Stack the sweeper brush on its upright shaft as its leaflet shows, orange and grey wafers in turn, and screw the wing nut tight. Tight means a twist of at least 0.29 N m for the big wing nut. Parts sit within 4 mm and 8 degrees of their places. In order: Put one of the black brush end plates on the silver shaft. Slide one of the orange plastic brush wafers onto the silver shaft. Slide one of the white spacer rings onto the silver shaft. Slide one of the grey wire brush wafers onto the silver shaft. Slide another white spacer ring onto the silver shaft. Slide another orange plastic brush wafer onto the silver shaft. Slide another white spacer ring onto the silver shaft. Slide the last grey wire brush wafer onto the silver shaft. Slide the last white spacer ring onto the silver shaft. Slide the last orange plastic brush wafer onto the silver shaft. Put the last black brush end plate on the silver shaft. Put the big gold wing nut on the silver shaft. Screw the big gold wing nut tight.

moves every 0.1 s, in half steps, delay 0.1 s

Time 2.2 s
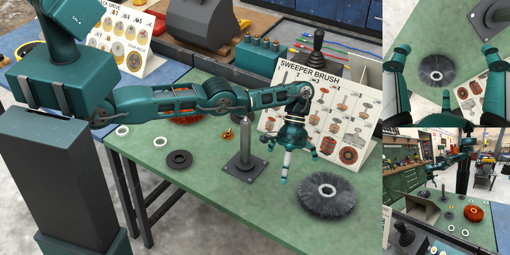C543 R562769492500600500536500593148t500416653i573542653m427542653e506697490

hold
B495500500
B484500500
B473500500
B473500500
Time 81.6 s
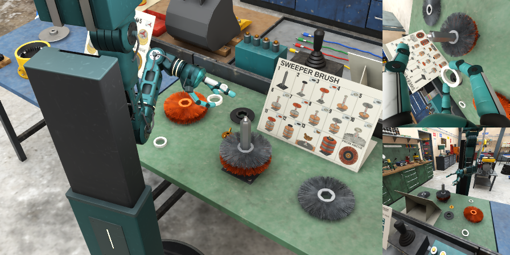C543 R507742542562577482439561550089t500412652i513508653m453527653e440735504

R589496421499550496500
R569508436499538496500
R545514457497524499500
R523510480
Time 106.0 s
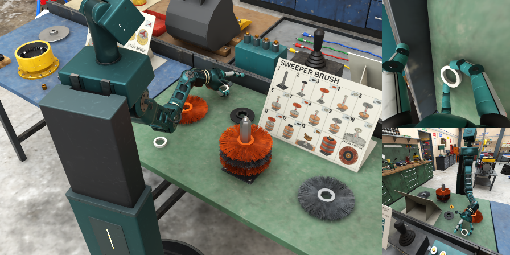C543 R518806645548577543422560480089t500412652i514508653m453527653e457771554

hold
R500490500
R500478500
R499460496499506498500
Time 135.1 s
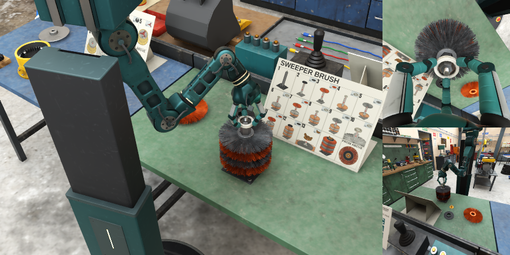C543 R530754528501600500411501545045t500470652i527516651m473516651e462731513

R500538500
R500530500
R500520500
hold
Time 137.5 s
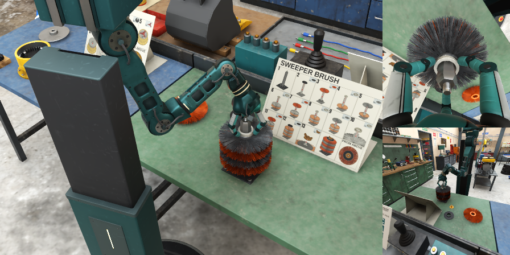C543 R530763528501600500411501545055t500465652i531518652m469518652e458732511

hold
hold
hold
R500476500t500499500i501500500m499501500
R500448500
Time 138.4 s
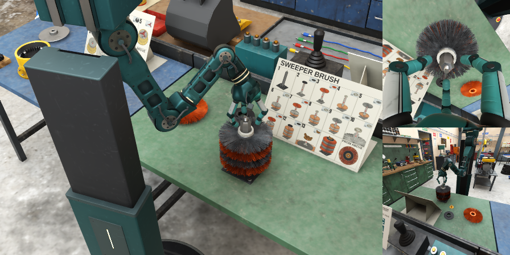C543 R530749528501600499410501544066t500459652i536521652m464521652e464730514

R475476551480472503500
R466494568482472502500
R457520591484470501500
R451540605486470503500
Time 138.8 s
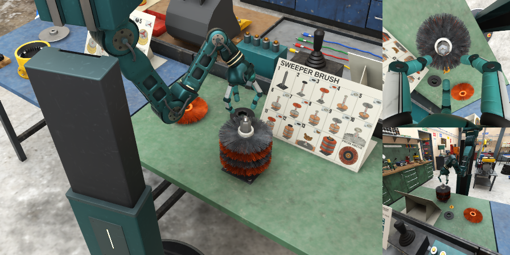C543 R525742538501599485404505526067t500459652i536521652m464521652e466728521

R448554608491470503500
R446560609496472501500
R445566605501474502500
R442570602503476503500
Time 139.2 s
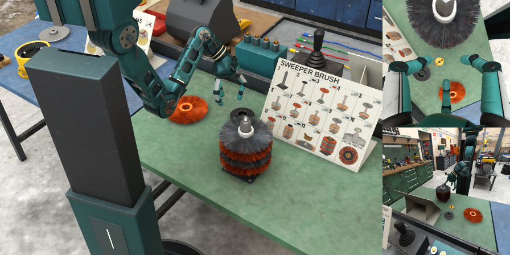C543 R514753561504597477400505504067t500459652i536521652m464521652e459729528

R440572598505478503500
R437574595508480504500
R434576592510480505500
R431576591514480504500
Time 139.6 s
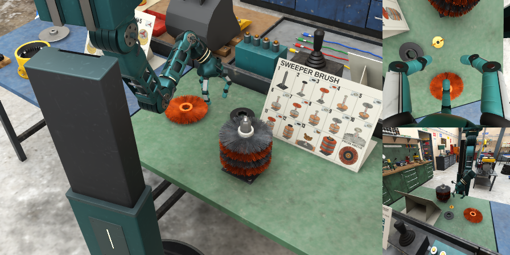C543 R501768582506598480401504487067t500459652i536521652m464521652e454728533

R429574589516482505500
R428572586517482507500
R426570582518484509500
R428564575518486509500
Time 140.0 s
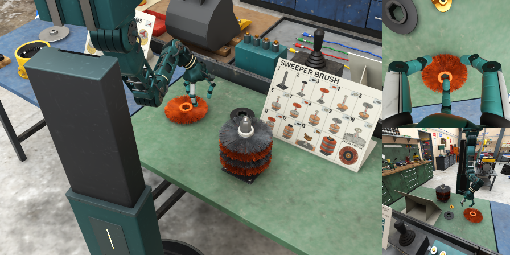C543 R486784601505599489404502473067t500459652i536521652m464521652e449726539

R443548557515488508500
R462532536511492507500
R481516519
hold
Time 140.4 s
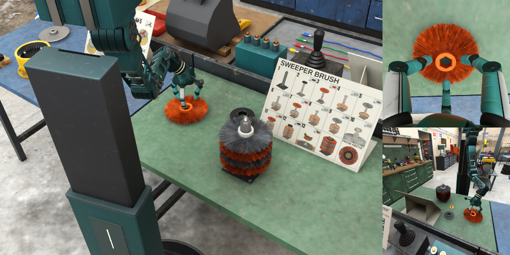C543 R473794614501600498406500465067t500459652i536521652m464521652e446723544

hold
hold
R500522500502500499500
R500542500
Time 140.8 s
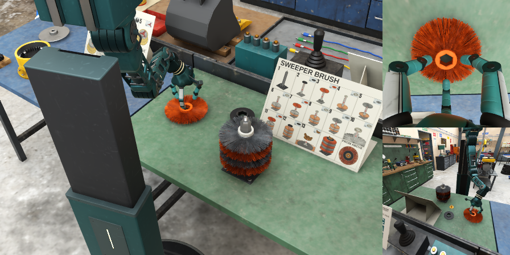C543 R473795615500600499406500465067t500459652i536521652m464521652e446723545

R500542500
R503528501
R502516499
hold
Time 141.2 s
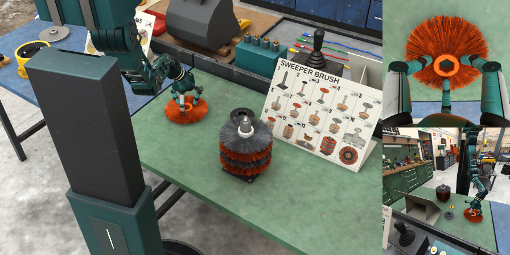C543 R473803615500600500406500465067t500459652i536521652m464521652e447722547

hold
Rt500502500i498499500m502499500
Rt500504500i496498500m504498500
hold
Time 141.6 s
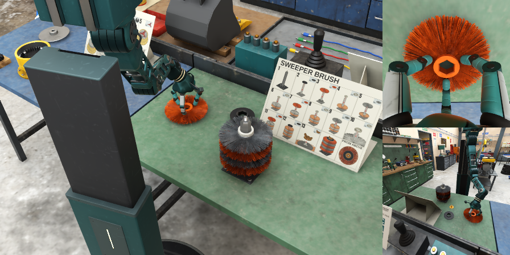C543 R473803615500600500406500465065t500459652i535520652m464521652e447721548

Rt500504500i496498500m504498500
Rt500504500i496498500m504498500
Rt500504500i496498500m504498500
Rt500504500i500500501m500500501
Rt500505499i493496498m508496498
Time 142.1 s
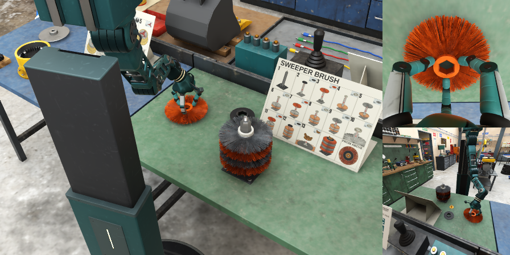C543 R473803615500600500406500465055t500465652i531518652m468518652e447722548

Rt500518494i477487490m523486490
Rt500529487i463479479m537479479
Rt500531485i461478476m539478476
Rt500526488i466481480m534480480
Rm531482481
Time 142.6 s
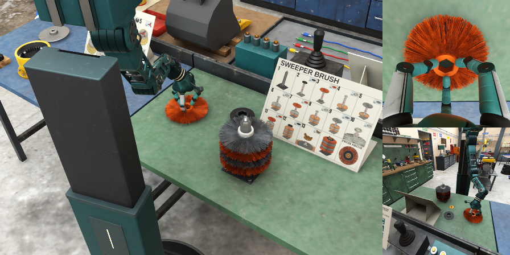C543 R473803615500600501406501465041t500472650i526515650m474515650e447721548

Ri468481480m532482480
Rt500524488i467481479m533481479
R499502498i466480479m534481479
R499484498
R501458497
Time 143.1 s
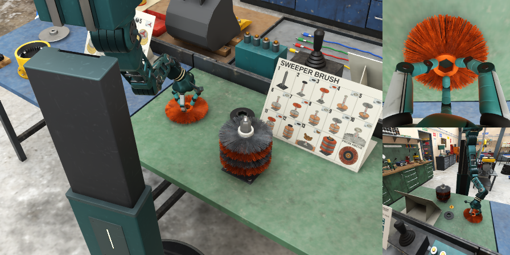C543 R473802614500600500406500465041t500472650i526515651m474515651e447722547

R510436492503504501500
R524424477503508501500
R545414457500510500500
R560408442498512501500
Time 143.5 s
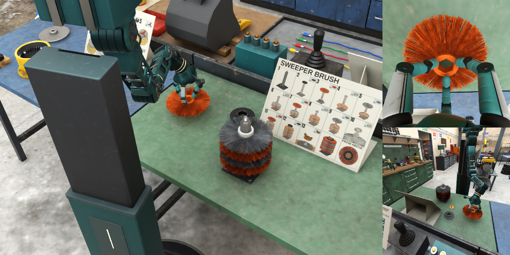C543 R476788611500600501405500468041t500472650i525515651m474515651e447725541

R570410432498514501500
R572412427498514501500
R571414421498512501500
R569416417498512501500
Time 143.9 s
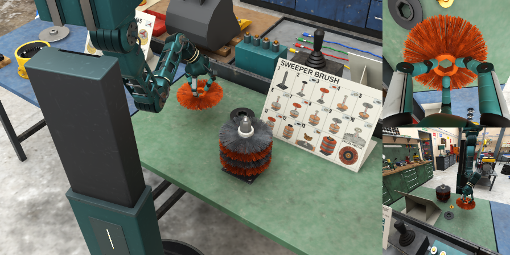C543 R491769597500600501403500478041t500472650i525515651m474515651e450728533

R569416416500512500500
R566416414498512501500
R565420411497512499500
R564422409497512499500
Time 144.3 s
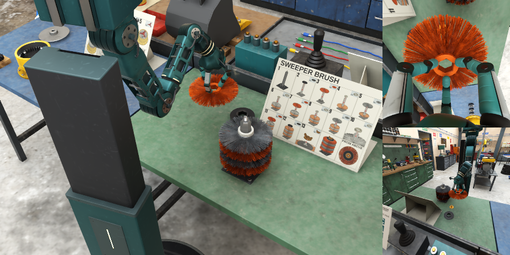C543 R505751578499600501401499486041t500472650i525515651m474515651e456729529

R562428403498512501500
R562436397498512501500
R560452391499512498500
R558470385499512498500
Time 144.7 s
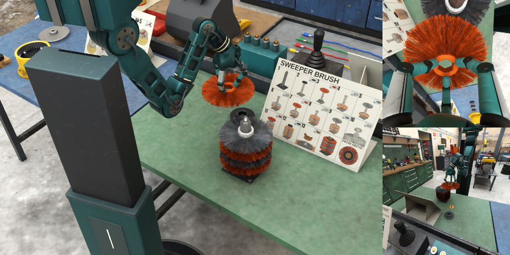C543 R517737557499600501400500494041t500472650i525515651m474515651e465727526

R549494384497512499500
R541512391497510499500
R529520416500508500500
R517518446500506500500
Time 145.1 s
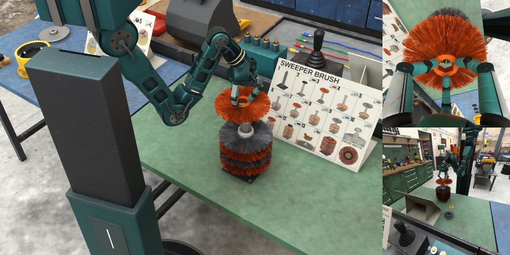C543 R527737533500600501400500502041t500472650i525515651m474515651e469728517

R508512474
R502504493
hold
hold
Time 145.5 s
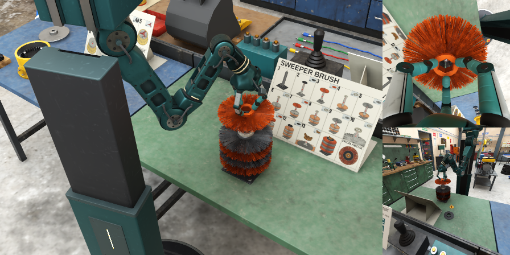C543 R529739528500600501400500504041t500472650i525515651m474515651e468729513

R501514502498500501500
R501530502
R501536502498502501500
R500530500
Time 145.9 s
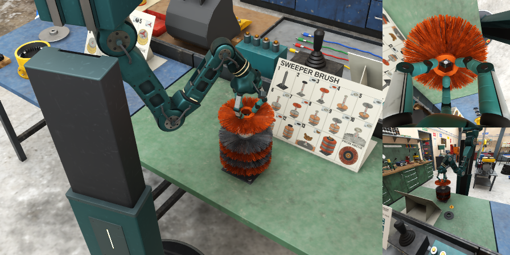C543 R529743528499600500400499504041t500472650i525515651m474515651e467730513

R498528501
R500526500
R500530500
R500536500
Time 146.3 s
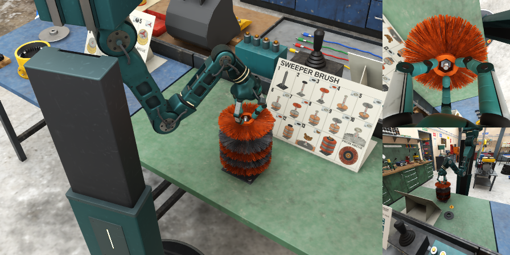C543 R529749528499600500400499505041t500472650i525515651m474515651e463731511

R500532500
R500522500
hold
R500502500
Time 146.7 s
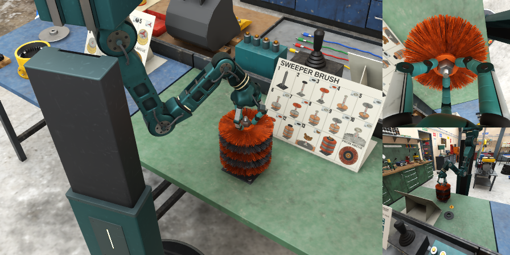C543 R529755528499600500400499505041t500472650i525515651m474515651e459732510

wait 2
Rt500522489i469482480m531482481
Rt500509497i484491492m516491493
Rt500493501i503502500m497502500
Rt500487502i511506501m490506501
Rt500484502i513507501m488507501
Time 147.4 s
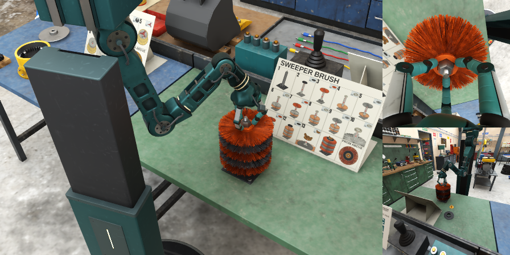C543 R529755528499600500400500505043t500470650i526515651m474515651e459732510

Rt500488502i510506502m490506502
Rt500497501i504502501m496502501
Rt500501500
hold
hold
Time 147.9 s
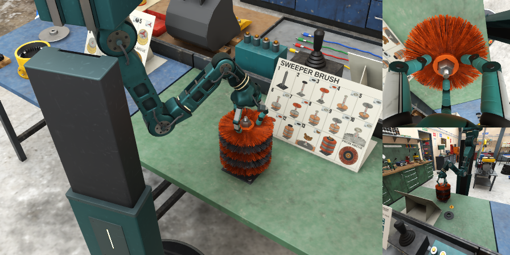C543 R529755528500600500400500505069t500457653i537521653m463521653e459732510

R500478500t500503500i497498500m503499500
R501456502501498502500t500504500i494497499m505497499
R498446507499496503500t500515496i481489494m519489494
R496450514496494506500t500504499i495497499m504497499
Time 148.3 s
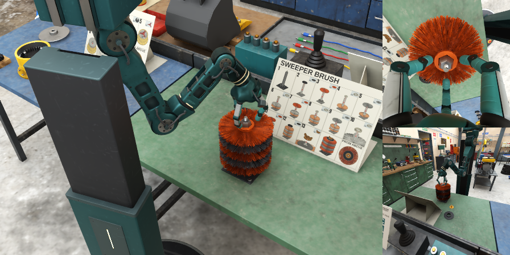C543 R529749529499600500400499504061t500461652i533519652m467519652e461731511

R492460532496490506500t500498501i504502501m497502501
R491474554498486507500
R494492582502482506500t500496501
R499508604503480503500
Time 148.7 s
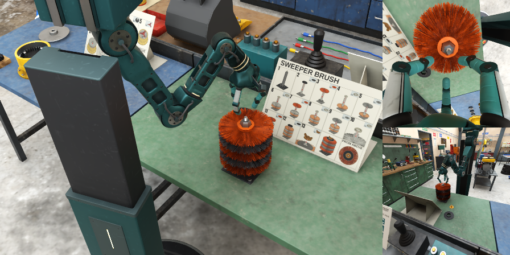C543 R528742537495600498400495496058t500462653i532519652m468519652e468729516

R504522617503478501500
R508532624504478501500
R512546623504478499500
R512558616503480497500
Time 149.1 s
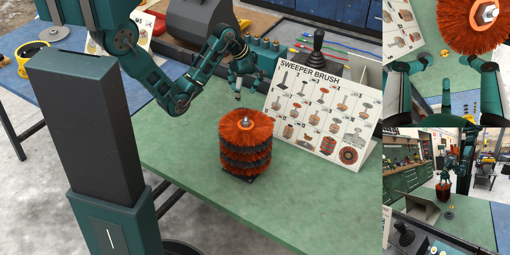C543 R529747562494600498402494480061t500461652i534519653m467519652e471725525

R512570610503482497500
R512576604503484497500
R508580599504486494500
R505576591504488492500
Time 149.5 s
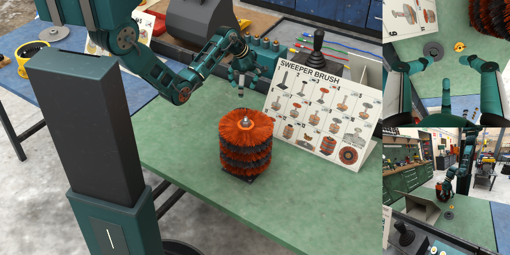C543 R531762586495600498406495467061t500461652i534519653m467519652e472722534

R502558569504490494500
R501538546504494494500
R501518521
R499506504
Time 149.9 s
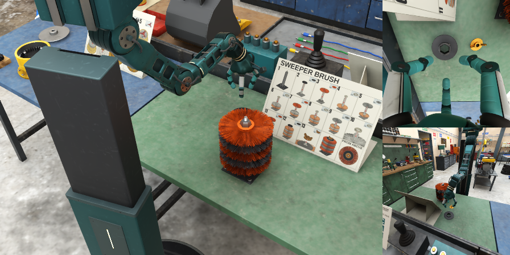C543 R531773599499600499408499461061t500461652i534519653m467519652e473717542

hold
hold
hold
R500510500e500508500
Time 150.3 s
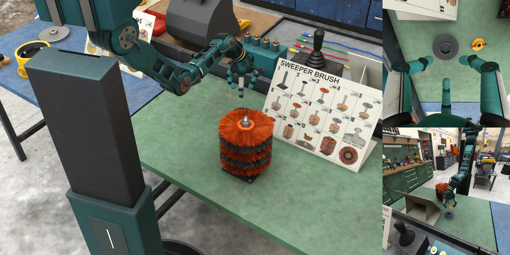C543 R532773599500600500408500461061t500461652i534519653m467519652e473718542

R500524500e500524500
R500540500e501538502
R500550500e501542502
R500550500500498500500e500540500
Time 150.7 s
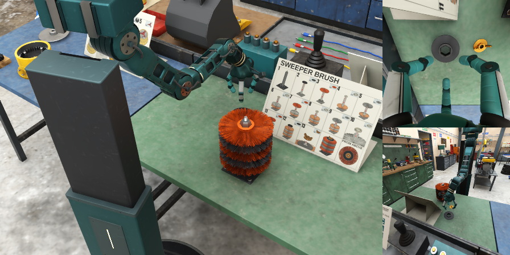C543 R532780599500600500408500461061t500461652i534519653m467519652e473722542

R500544500e500538500
R500538500500500500500e500538500
R500536500e501540502
R500538500e500542500
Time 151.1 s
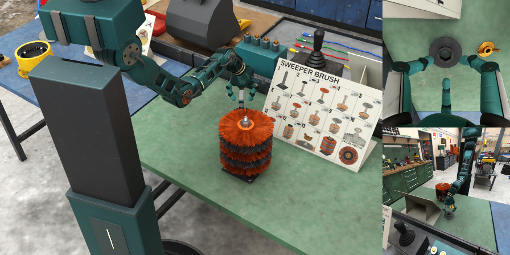C543 R532789599500600500408500461061t500461652i534519653m467519652e473730542

R500536500e500542500
R500526500e500540500
R500512500
hold
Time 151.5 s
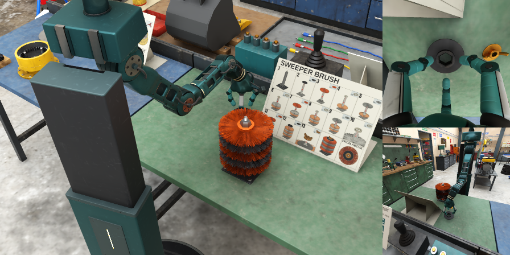C543 R532796599500600500408500461061t500461652i534519653m467519652e473739542

hold
hold
hold
R502514499
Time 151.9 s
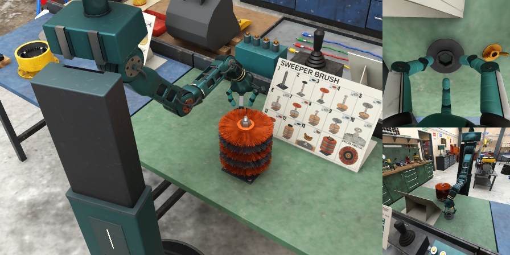C543 R532796599500600500408500461061t500461652i534519653m467519652e473740542

R503528501
R503534501
R502532499
R502526499
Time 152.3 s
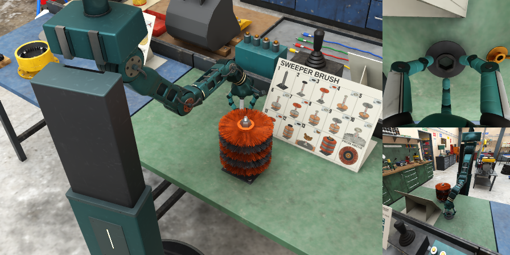C543 R532802599499600500408499461061t500461652i534519653m467519652e473739542

R500516500
R500506500
hold
R500502500
hold
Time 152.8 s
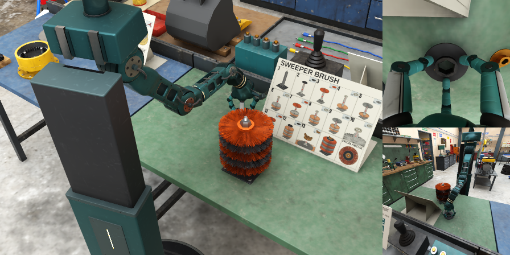C543 R532804599500600500408500461061t500461652i534519652m467519652e474739542

Rt500502500i498499500m502499500
Rt500505500i496498500m504498500
hold
Rt500505500i496498500m504498500
Rt500505500i496498500m504498500
Rt500505500i496498500
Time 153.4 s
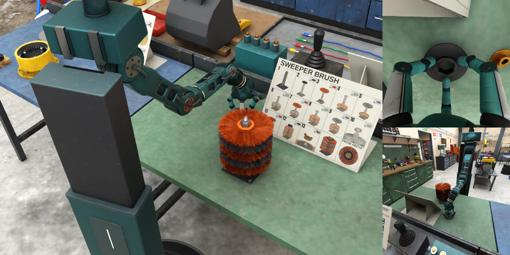C543 R532804599500600500408500461052t500466652i531518652m470517652e474739542

Rt500499500i496498500m499500500
Ri499499500
Rt500513495i485492494m516491494
Rt500526489i471483484m531482484
Rt500534483i462478474m540477474
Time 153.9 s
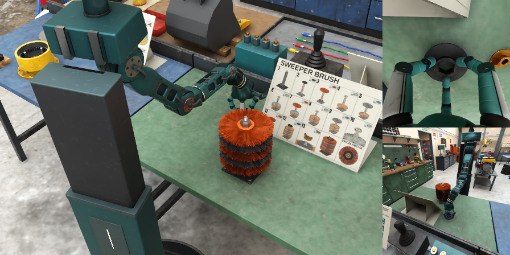C543 R532804599500600500408500461047t500468652i527515652m472516652e474739542

Rt500532484i464479476m537478476
Rt500524488i470482480m532482480
Rt500526487i469482479m532481479
R497508499i468481478m533481478
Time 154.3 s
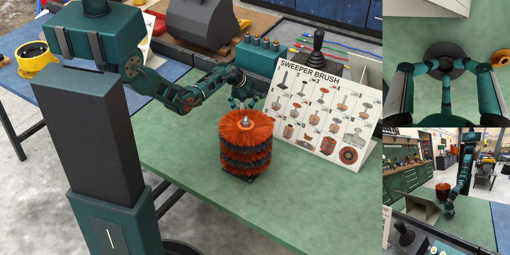C543 R532804599500600500408500461036t500474650i522513650m477514650e474739543

R497506499t500528486i467481477m534480477
R497498499e500492500
R497484499e500476500
R500464500e500462500
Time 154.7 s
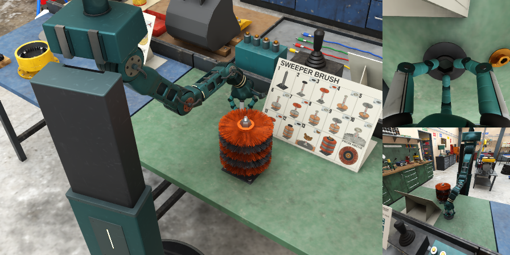C543 R532803599500600500408500461036t500474650i522513650m477514651e473739542

R500448500e500458500
R500444500e500458500
R500454500e500458500
R500460500e500458500
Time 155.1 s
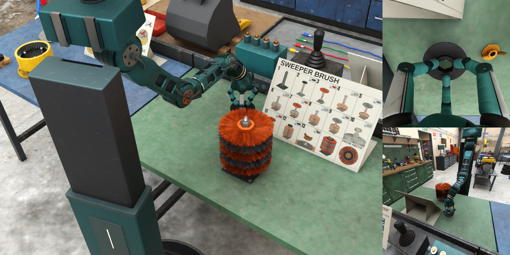C543 R532793599500600500408500461036t500474650i522513650m477514651e473731542

R500460500e500458500
R500458500e500458500
R500464500e500458500
R500478500e501464502
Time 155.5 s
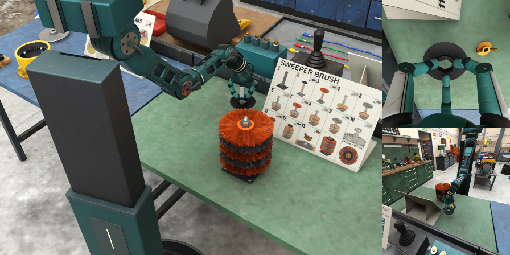C543 R532784599500600500408500461036t500474650i522513650m477514651e473722542

hold
hold
hold
hold
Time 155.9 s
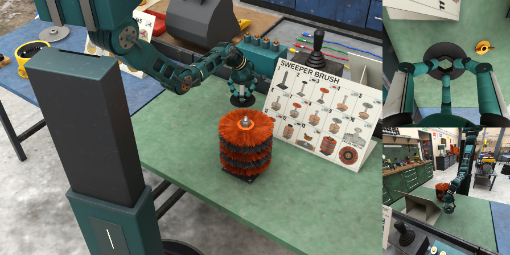C543 R532783599500600500408500461036t500474650i522513650m477514651e474717542

hold
R494478489
R489454479
R482428460500502500500
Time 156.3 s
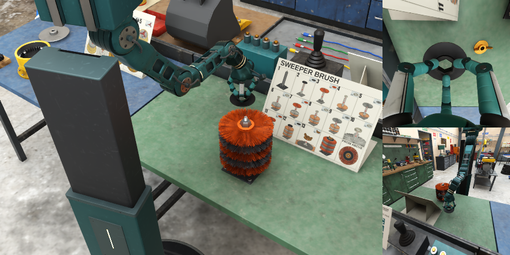C543 R531779598500600500408500461036t500474650i522513650m477514651e473718541

R485406442500504500500
R496398425500506500500
R511398414501510502500
R521404406499514503500
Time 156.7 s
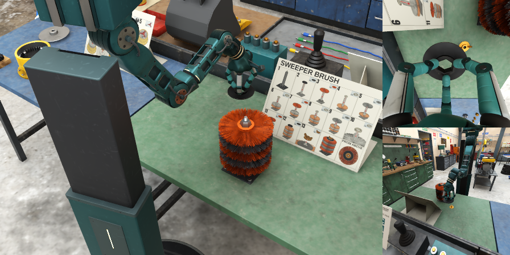C543 R529760585501600501407501464036t500474650i522513650m477514651e469723534

R523410399499516503500
R516422391498520501500
R507434384498522501500
R497448379498524501500
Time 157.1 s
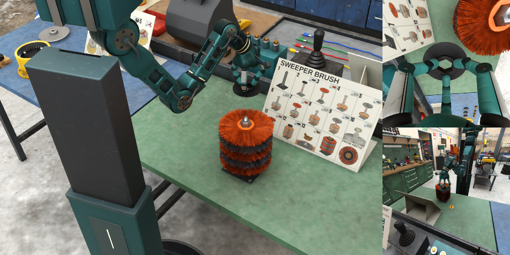C543 R533742563501600502403501476036t500474650i522513650m477514651e473724528

R491462379498526501500
R486486384498526501500
R484508396499524503500
R483520419497518503500
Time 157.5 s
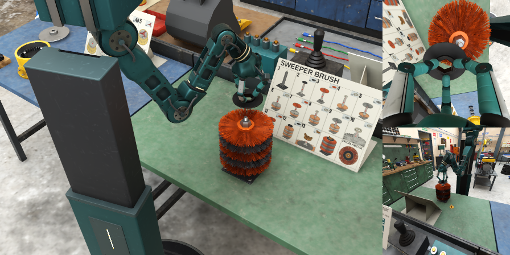C543 R531736538501600502400501494036t500474650i522513650m477514651e473726519

R488520445496512501500
R493512473498506501500
hold
hold
